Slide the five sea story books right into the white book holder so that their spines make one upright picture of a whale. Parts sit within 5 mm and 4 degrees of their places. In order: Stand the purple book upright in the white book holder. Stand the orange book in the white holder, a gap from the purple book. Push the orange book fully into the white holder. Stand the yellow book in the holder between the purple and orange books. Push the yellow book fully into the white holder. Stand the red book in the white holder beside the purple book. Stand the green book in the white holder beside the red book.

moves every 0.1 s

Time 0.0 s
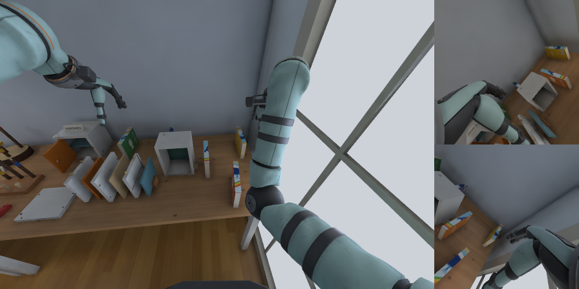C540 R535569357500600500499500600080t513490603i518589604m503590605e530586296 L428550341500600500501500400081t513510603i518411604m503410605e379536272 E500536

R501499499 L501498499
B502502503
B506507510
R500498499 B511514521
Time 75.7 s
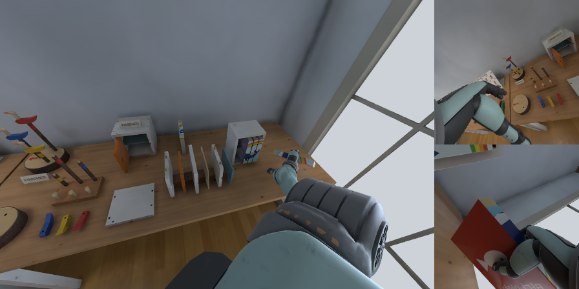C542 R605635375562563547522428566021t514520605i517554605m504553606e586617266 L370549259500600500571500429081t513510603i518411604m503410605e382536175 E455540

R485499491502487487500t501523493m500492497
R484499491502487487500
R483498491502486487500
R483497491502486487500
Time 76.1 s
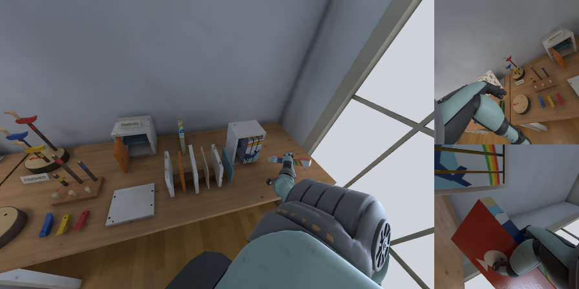C542 R598635372562548562493425566021t514520605i517554605m504554606e588615259 L370549259500600500571500429081t513510603i518411604m503410605e382536175 E455540

R483497490502487487500
R483498490502487488500
R483498491502486488500
R483498492502486487500
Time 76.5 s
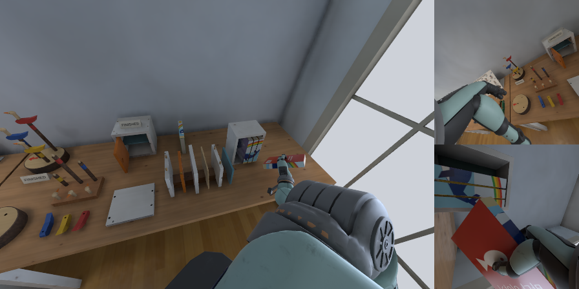C542 R590635369556535575466427559021t514520605i517554605m504553606e592611255 L370549259500600500571500429081t513510603i518411604m503410605e382536175 E455540

R483498493502487487500
R483498494503487487500
R484498494503486487500
R484499494502486487500
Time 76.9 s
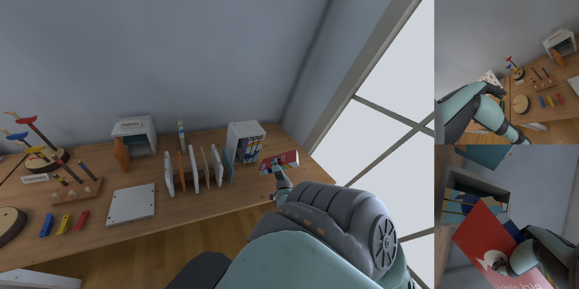C542 R581635367545522587440435547021t514520605i517554605m504553606e598605256 L370549259500600500571500429081t513510603i518411604m503410605e382536175 E455540

R484499495502487487500
R484499496503487487500
R484500496503486487500
R484500497502486487500
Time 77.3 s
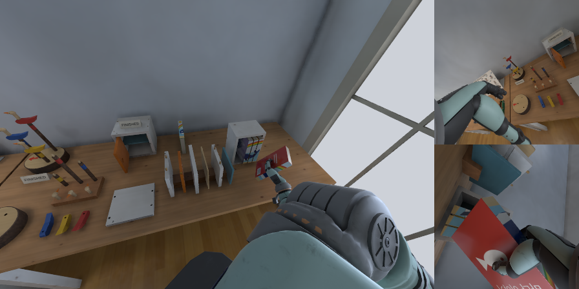C542 R573635365529511595420448530021t514520605i517554605m504553606e604600260 L370549259500600500571500429081t513510603i518411604m503410605e382536175 E455540

R484500497502487487500
R484500497503487487500t499523492
R484500498503487487500
R484501499502487487500e510486521
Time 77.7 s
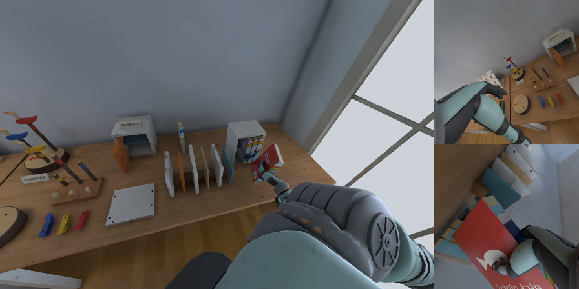C542 R565636364511503599407465511021t514520604i517554605m504553606e608595267 L370549259500600500571500429081t513510603i518411604m503410605e382536175 E455540

R484501498502486487500
R484501499502486487500
R484501499503487488500
R484501499503487488500
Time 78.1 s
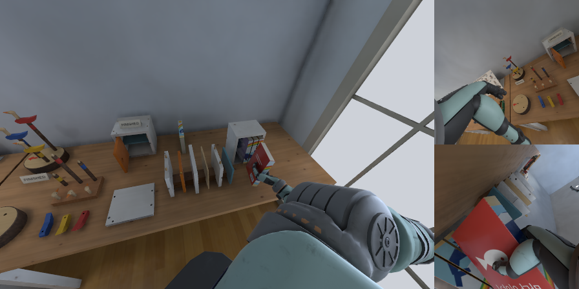C542 R558637364492500600402482493021t514520604i517554605m504554606e611589276 L370549259500600500571500429081t513510603i518411604m503410605e382536175 E455540

R484501501502488488500
R486502502501490490500
R490502503501493493500
R494504505501496496500t498522493i500487495
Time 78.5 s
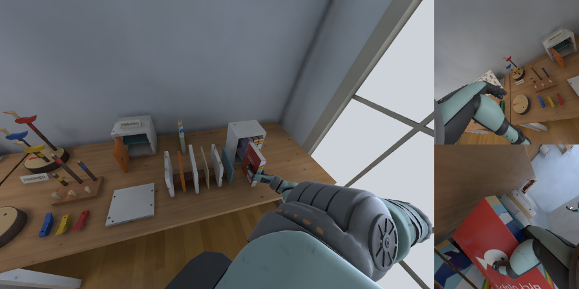C542 R551640365475500597403499475021t514520604i517554605m504554606e611586284 L370549259500600500571500429081t513510603i518411604m503410605e382536175 E455540

R496504506
R498501504
hold
hold
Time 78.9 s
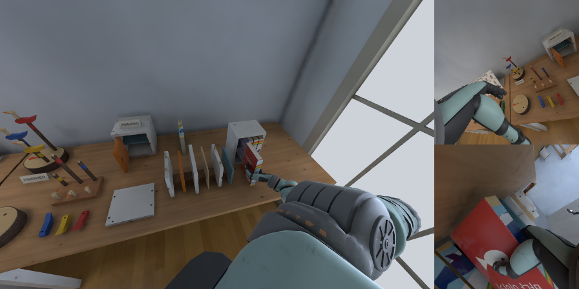C543 R549642367474500596404500474021t514520604i518554605m504554606e610588286 L370549259500600500571500429081t513510603i518411604m503410605e382536175 E455540

hold
hold
hold
Re497511487
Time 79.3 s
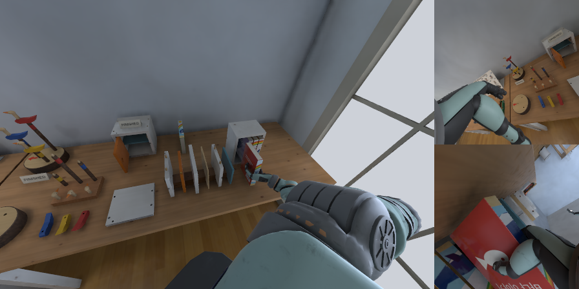C542 R549641367474500596404500474021t514520604i518554605m504554606e610587286 L370549259500600500571500429081t513510603i518411604m503410605e382536175 E455540

Re493522475
Re489526472
Re486526474
Re484525477
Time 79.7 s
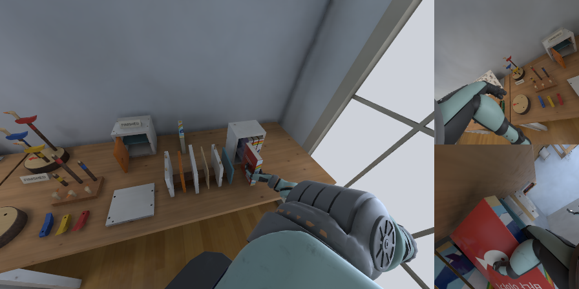C542 R549642367474500596404500474021t513520604i518554605m504554606e606598275 L370549259500600500571500429081t513510603i518411604m503410605e382536175 E455540

Re481525479
Re478525480
Re475525482
Re472526484
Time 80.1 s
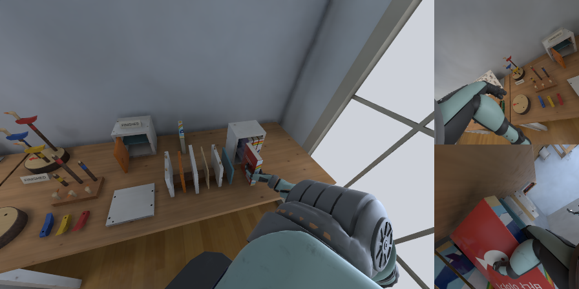C542 R549642367474500596404500474021t513520604i518554605m504554606e596609266 L370549260500600500571500429081t513510603i518411604m503410605e382536175 E455540

Re469526487
Re465525490
Re462524493
Re472516497
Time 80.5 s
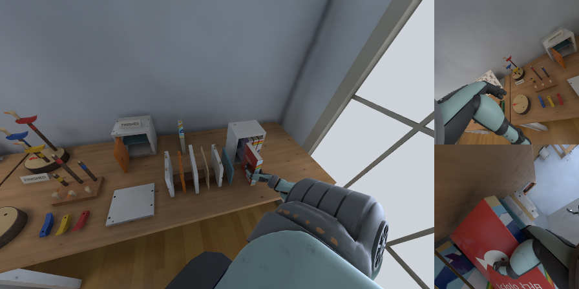C542 R549641367473500596404500473021t513520604i518554605m504554606e581620261 L370549259500600500571500429081t513510603i518411604m503410605e382536175 E455540

hold
R501498499
hold
hold
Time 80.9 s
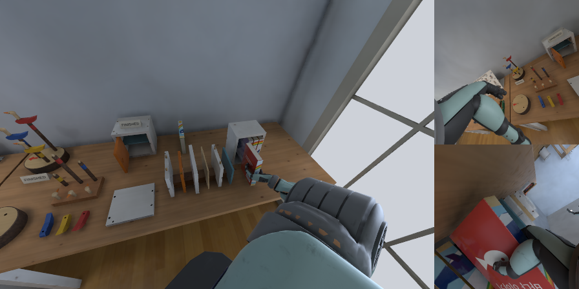C542 R550642367474500596404500474021t513520604i518554605m504554606e578622261 L370549259500600500571500429081t513510603i518411604m503410605e383536175 E455540

R496497500503501501500
R492497502506502501500
R492497505506502500500
R493496508505501500500
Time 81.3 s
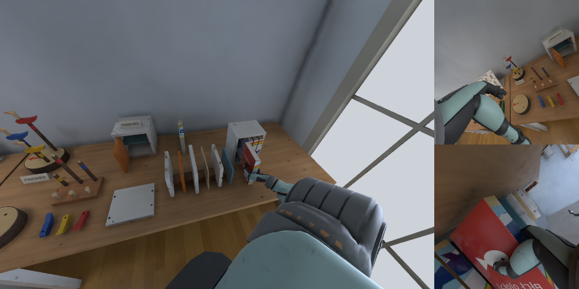C542 R547641368476494597403501476021t513520604i518554605m504554606e575623262 L370549259500600500571500429081t513510603i518411604m503410605e383536175 E455540

R495497510
R497498511
R498497511
R498497512
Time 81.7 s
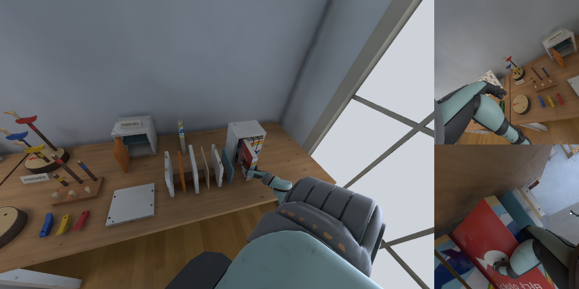C542 R545641373476492597403502476021t513520604i518554605m504554606e574624266 L370549259500600500571500429081t513510603i518411604m503410605e383536175 E455540

R500498512
R501498513
R502499512
R502499512
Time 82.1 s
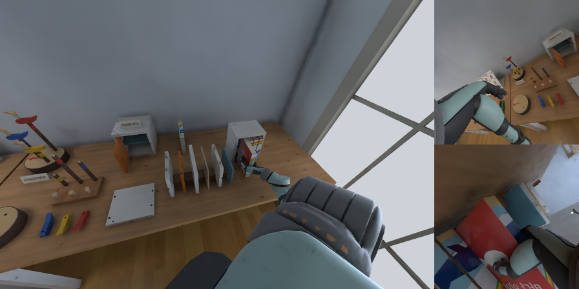C542 R545641379476492597403502476021t513520604i518554605m504554606e574624273 L370549259500600500571500429081t513510603i518411604m503410605e383536175 E455540

R501500511501501500500
R500500510
R500500508
R500500505
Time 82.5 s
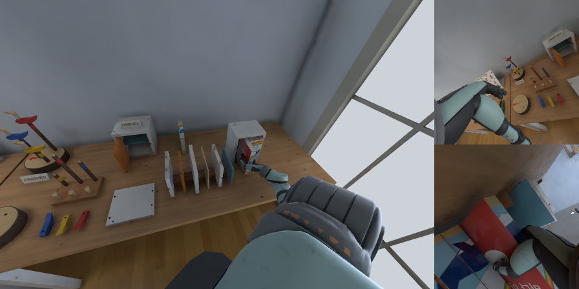C542 R545642384476491597403502476021t513520604i518555605m504554606e573625277 L370549259500600500571500429081t513510603i518411604m503410605e383536175 E455540

hold
R501498500
hold
hold
R501499500497500500500t499511497i500493498m500495498
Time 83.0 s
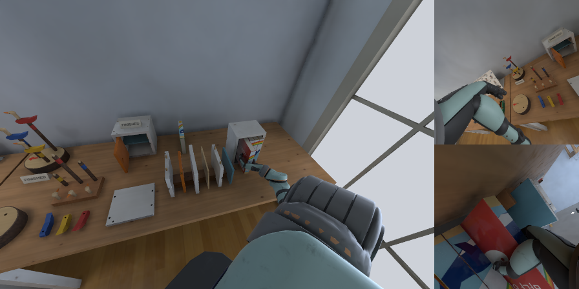C542 R545643385476492597403502476021t513520604i518555605m504554606e573625278 L370549259500600500571500429081t513510603i518411604m503410605e383536175 E455540

R501500500494500499500t500501500i500499500m500499500
R501501499490500497500t500499500i500501500m500501500e507497497
R500502499486500496500t500499500i500502500m500502500
R500503499483500496500t501498500i500502500m500502500
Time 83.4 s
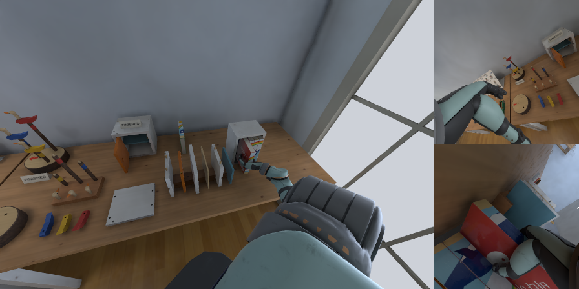C542 R545644385475510596403502475026t513518604i518557605m503557606e577623278 L370549259500600500571500429081t513510603i518411604m503410605e383536175 E455540

R500502500482500496500t501498500i500503500m500503500
R500502500482499496500t500493500i500508500m500509499
R499502500482499496500t500495500i500506500m500507499
R499502500482499496500t500498500
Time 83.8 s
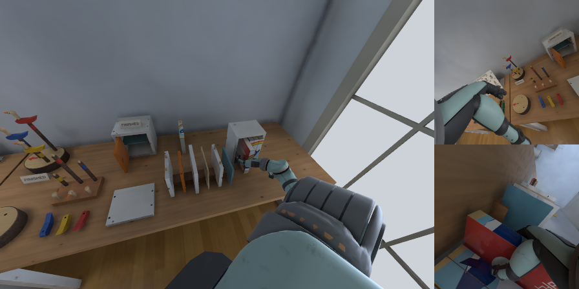C542 R544647385476537590403501474038t513513604i518563605m503564605e586617281 L370549259500600500571500429081t513510603i518411604m503410605e383536175 E455540

R499502500483499497500i499501500
R499502500483499496500t500501500
R499502501482499495500
R499502501482500496500
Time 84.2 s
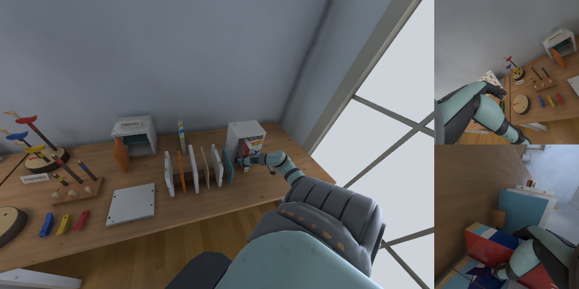C542 R544649385479561577404500473038t513514604i517564605m503565605e593610289 L370549259500600500571500429081t513510603i518411604m503410605e382536175 E455540

R499502501482500496500
R499503501483500495500
R500503502484500495500
R500501502488500497500e498492518
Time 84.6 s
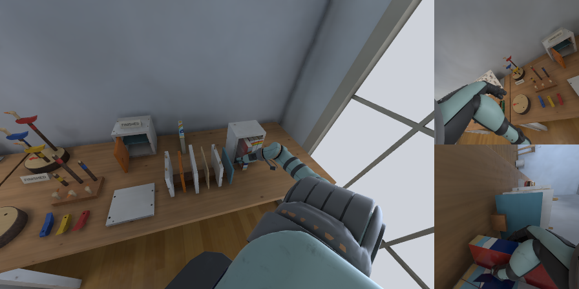C542 R543651385483577562404501473038t513514604i517564605m503565605e595603299 L370549259500600500571500429081t513510603i518411604m503410605e382536175 E455540

R500500500492500498500
R502498494495500499500
R504496486
R505495478
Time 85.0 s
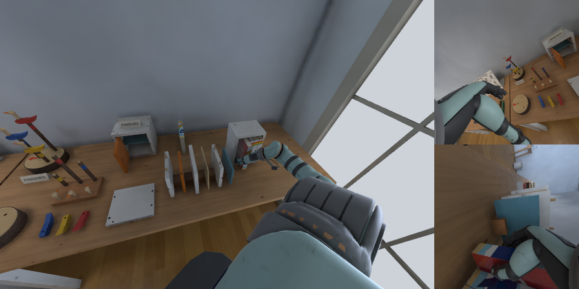C542 R544652381485582555404500473038t513514604i517564605m503565605e597601299 L370549259500600500571500429081t513510603i518411604m503410605e383536175 E455540

R503494474
R496495480
R488497490
R487498503
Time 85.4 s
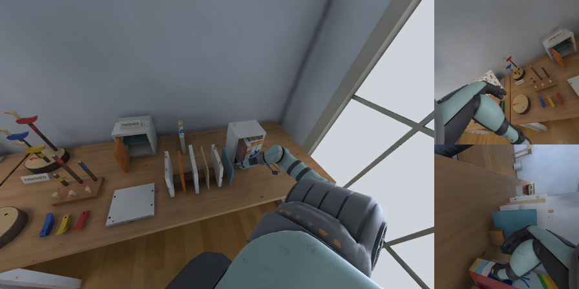C542 R542650374485582555404500473038t513514604i517564605m503565605e599601293 L370549260500600500571500429081t513510603i518411604m503410605e382536175 E455540

R491498514
R493498518
R494499518t498501500
R497498515t497501500
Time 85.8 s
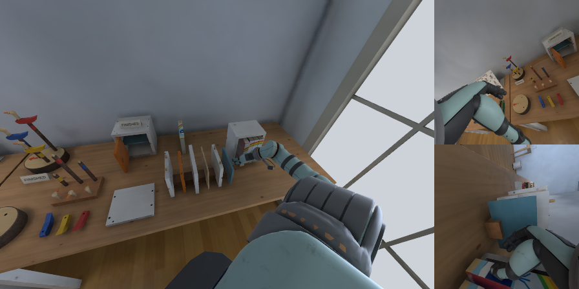C542 R539650382485582555404500473037t515514604i517564605m503565605e596601300 L370549259500600500571500429081t513510603i518411604m503410605e383536175 E455540

R498498511
R501498507t497500500
R503498504
R504498502t496499500
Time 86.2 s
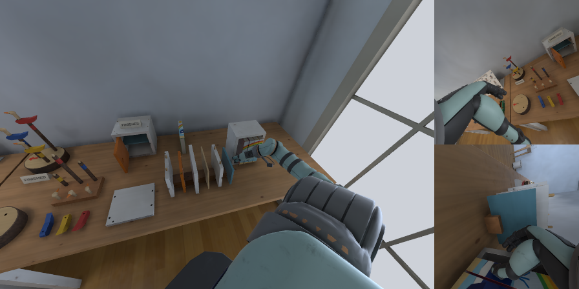C542 R539650385485582555404500473036t514515604i517564605m503565605e594601303 L370549259500600500571500429081t513510603i518411604m503410605e383536175 E455540

R504499501
hold
R501499501t495498500
Rt495497500
hold
R501499500t494496500
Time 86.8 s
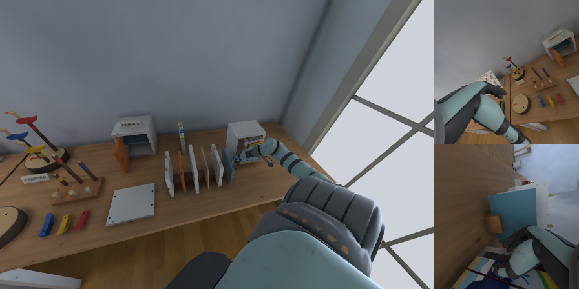C542 R540650385485582555404500473035t514516604i517564605m503565605e594601303 L370549260500600500571500429081t513510603i518411604m503410605e383536175 E455540

R502499498
R503498495500501500500t494495500
R508498494500505500500
R512498494501507500500t500499500
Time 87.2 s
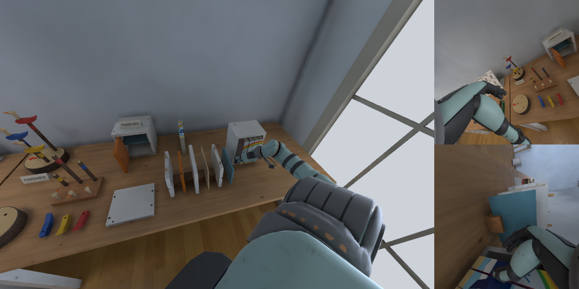C542 R542650383488582556402500478039t508512604i517564605m503565605e596601300 L370549259500600500571500429081t513510603i518411604m503410605e383536175 E455540

R509499498501506500500t503501500
R503499503500504500500t504502500
R500498506
R500498506
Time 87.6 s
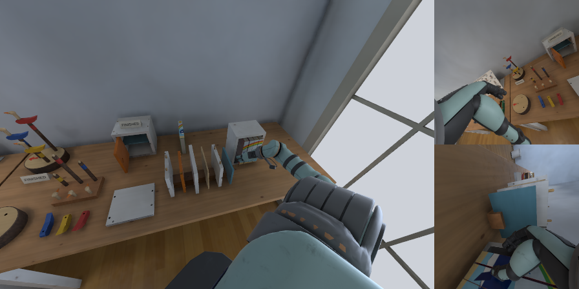C542 R544650385490582557401500483038t512514604i517564605m503565605e596601300 L370549259500600500571500429081t513510603i518411604m503410605e383536175 E455540

R505498505
R510498503
R509498501
R504499499
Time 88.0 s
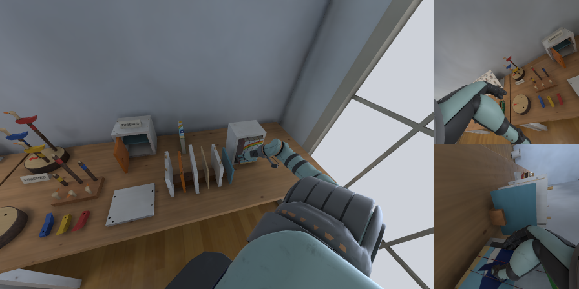C542 R547650387490582556401500483038t512514604i517564605m503566606e596600301 L370549259500600500571500429081t513510603i518411604m503410605e383536175 E455540

R497499497m500498500
R492498495
R494498496
hold
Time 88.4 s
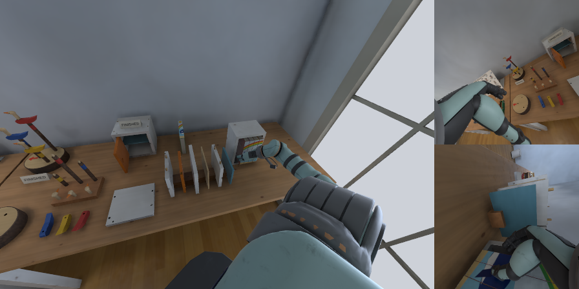C542 R545650385491582557401500483037t512514604i517564605m503564605e596601300 L370549259500600500571500429081t513510603i518411604m503410605e383536175 E455540

hold
hold
R502498493t500495500i500506500m500506500
R505497488500501500500t500491500i500510500m500510500e505502488
R512490485497504500500e510497485
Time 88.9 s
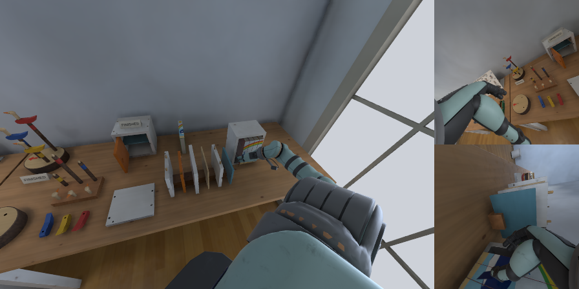C542 R546650383491582557401500484046t512510605i517569605m503569606e598601297 L370549259500600500571500429081t513510603i518411604m503410605e383536175 E455540

R519481484494507500500
R528472485492510499500
R534467486490513499500
R537464489488514500500
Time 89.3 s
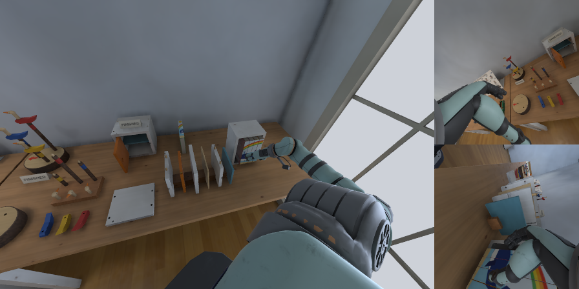C542 R558639376500588547400500499056t512505604i517574605m503574605e606593291 L370549259500600500571500429081t513510603i518411604m503410605e383536175 E455540

R539463493488514500500
R539463497488514501500
R540463500488515502500
R542464501488515502500
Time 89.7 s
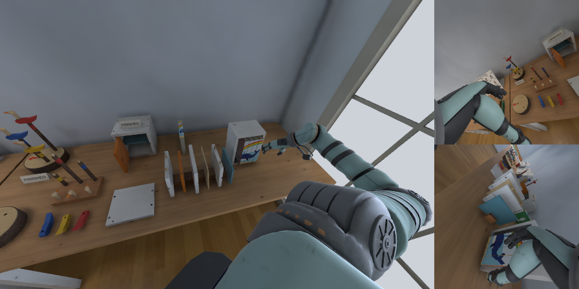C542 R575623374507595529402500521056t512505604i517574605m503574605e613580289 L370549259500600500571500429081t513510603i518411604m503410605e382536175 E455540

R542464501488514503500
R542464501488513504500
R543465500488513505500
R541468499490512505500
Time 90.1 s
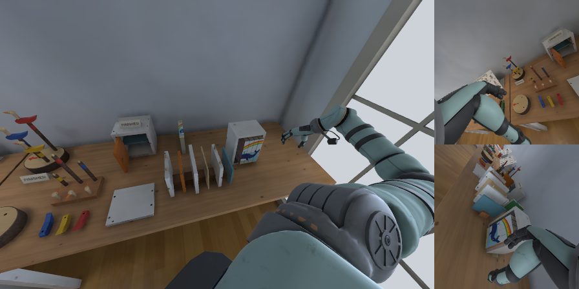C542 R592610374505599511408500538056t512505604i517574605m503574605e615567291 L370549259500600500571500429081t513510603i518411604m503410605e382536175 E455540

R536472499492510504500
R526479499495506502500
R516486499498503501500
R508493499
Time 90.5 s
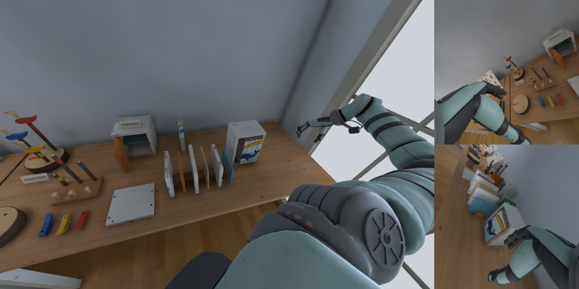C542 R606599374499600500413499550056t512505604i517574605m503574605e616560293 L370549259500600500571500429081t513510603i518411604m503410605e382536175 E455540

hold
R500498498
hold
R500498499
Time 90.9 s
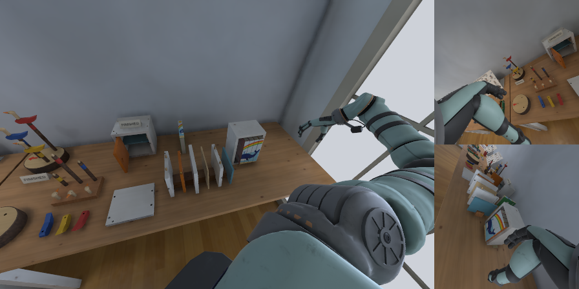C542 R607598374500600500414499550056t512505604i517574605m503574605e616560293 L370549259500600500571500429081t513510603i518411604m503410605e382536175 E455540

B501499506
B504497516
B507496526
B510494536
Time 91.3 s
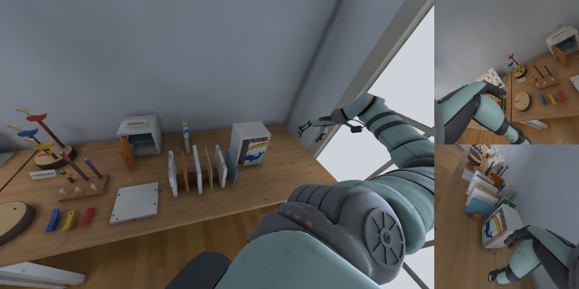C542 R606598374500600501414499550056t512505604i517574605m503574605e615560294 L370548259500600500571500429081t513510603i518411604m503410605e382536176 E455540

B513492546
B515491555
B517491562
B518490567
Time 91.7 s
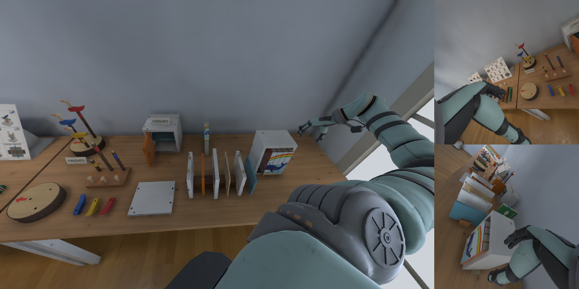C542 R606599374500600500414499550056t512505604i517574605m503574605e615560293 L370549259500600500571500429081t513510603i518411604m503410605e382536175 E455540

B519489572
B520488575
B521488577
B521488577
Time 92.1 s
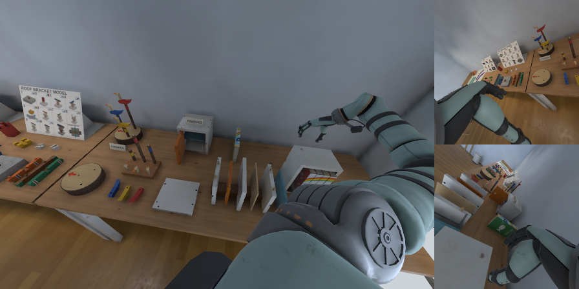C542 R606598374500600500414500550056t512505604i517574605m503574605e613560298 L370549259500600500571500429081t513510603i518411604m503410605e383536173 E455540

B521489574
B520489571
B518490567
B516491560
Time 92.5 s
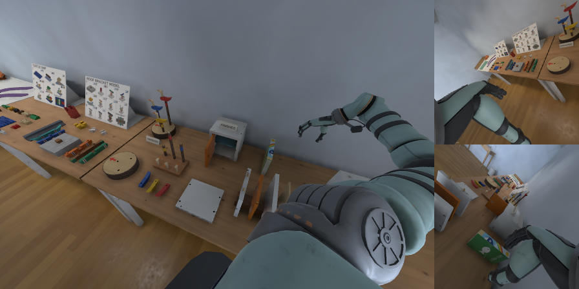C543 R606598373500600500414500550056t512505604i517574605m503574605e616559293 L370549259500600500571500429081t513510603i518411604m503410605e382536174 E455540

B514492553
B512493544
B509494534
B506496524
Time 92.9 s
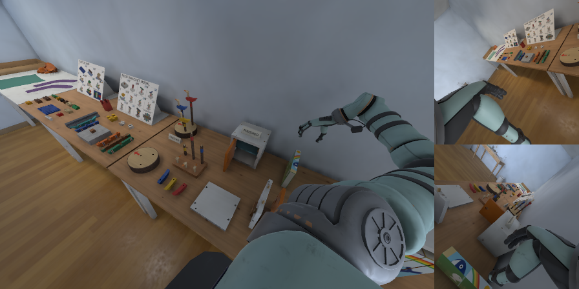C543 R607598373500600500414500550056t512505604i517574605m503574605e615560295 L370549259500600500571500429081t513510603i518411604m503410605e383536174 E455540

B503498513
hold
hold
hold
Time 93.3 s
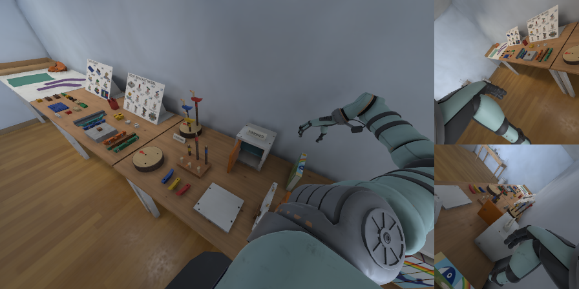C542 R607598374500600500414500550056t512505604i517574605m503574605e616560293 L370549259500600500571500429081t513510603i518411604m503410605e382535175 E455540

hold
hold
R501504498
R502511496
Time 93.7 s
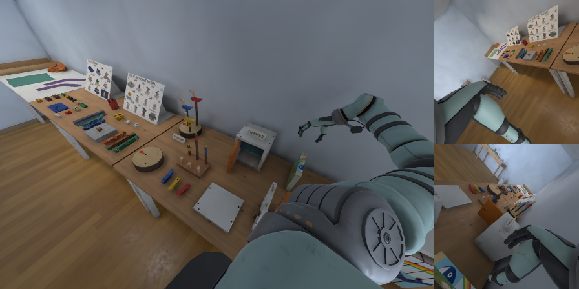C542 R607599374500600500414500550056t512505604i517574605m503574605e616560293 L370549259500600500571500429081t513510603i518411604m503410605e382536175 E455540

R505520495500501500500
R507528494500502500500
R508533493500502500500
R508535492500502500500
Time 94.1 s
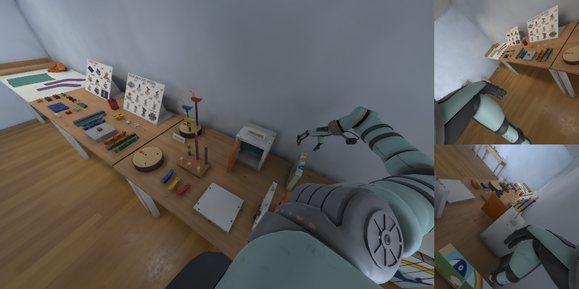C542 R609612372500600500415500552056t512505604i517574605m503574605e615566291 L370549259500600500571500429081t513510603i518411604m503410605e382536175 E455540

R507534493
R506531493500501499500
R505523494
R503514496500501500500
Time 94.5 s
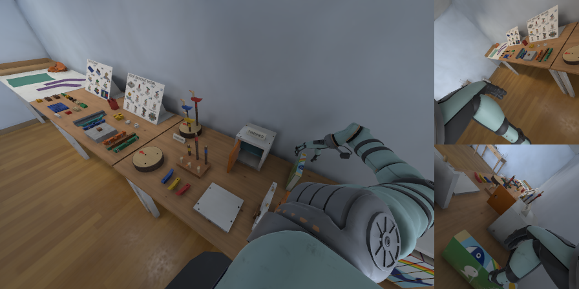C542 R612626369500600500416500554056t512505604i517574605m503574605e614573290 L370549259500600500571500429081t513510603i518411604m503410605e382536175 E455540

R502505498
hold
hold
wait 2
R499505499t500504500i500497500m500497500
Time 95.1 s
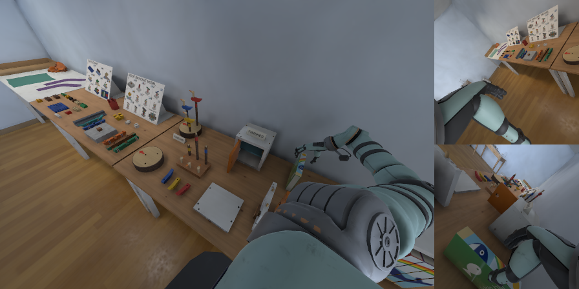C542 R613628369500600500416500554056t512505604i517574605m503574605e614574290 L370549259500600500571500429081t513510603i518411604m503410605e382536175 E455540

R499514499t500506500i500495500m500495500
R500521499i500495500m500495500
R500526499t500505500i500495500m500495500
R500527499t500504500i500495500m500495500
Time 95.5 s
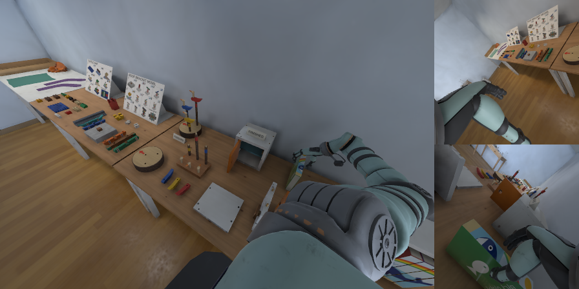C542 R613638369500600500416500554045t512511604i517568605m503569605e612579292 L370549259500600500571500429081t513510603i518411604m503410605e382536175 E455540

R500526499t500504500i500495500m500495500e491518504
R500522499t500504500i500495500m500495500
R500518499t500504500i500495500m500495500
R500512499t500504500i500495500m500495500
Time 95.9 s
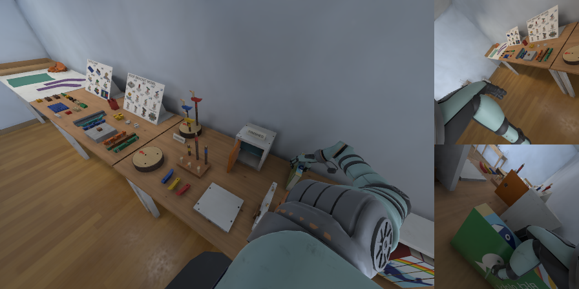C542 R613649369500600500416500554035t512515605i517562605m504562605e609585294 L370549259500600500571500429081t513510603i518411604m503410605e382536175 E455540

R500506499t500504500i500495500m500495500
R500502499t500504500i500495500m500494500
Rt500504500i500495500m500494500
Rt500505500i500495500m500494500
